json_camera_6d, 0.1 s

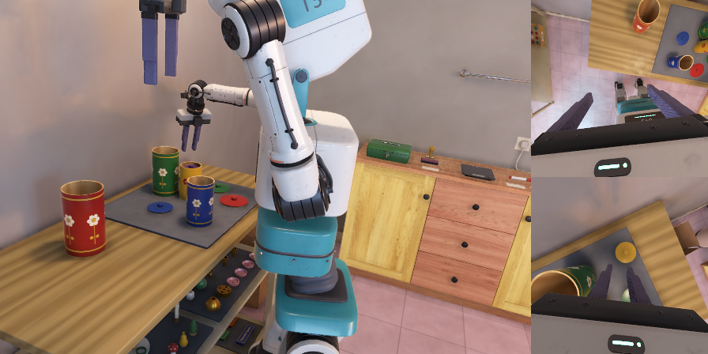R -315 -121 1724, -23 82 53, 82 -12 55, 34. L -215 -213 867, -9 93 35, 6 -34 94, 128. Base. Camera 676, 9 -93 -35
{"right": {"position": [-0.315, -0.121, 1.724], "rotation": [-0.515, -0.566, 0.644, 0.825, -0.123, 0.552], "gripper": 0.034}, "left": {"position": [-0.215, -0.213, 0.867], "rotation": [-0.994, -0.110, 0.028, 0.064, -0.343, 0.937], "gripper": 0.128}, "base": [0.000, 0.000, 0.000]}

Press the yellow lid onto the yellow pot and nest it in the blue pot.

{"right": {"position": [-0.326, -0.090, 1.769], "rotation": [-0.465, -0.576, 0.673, 0.858, -0.104, 0.503], "gripper": 0.034}, "left": {"position": [-0.215, -0.213, 0.867], "rotation": [-0.994, -0.109, 0.028, 0.064, -0.343, 0.937], "gripper": 0.128}, "base": [0.000, 0.000, 0.000]}
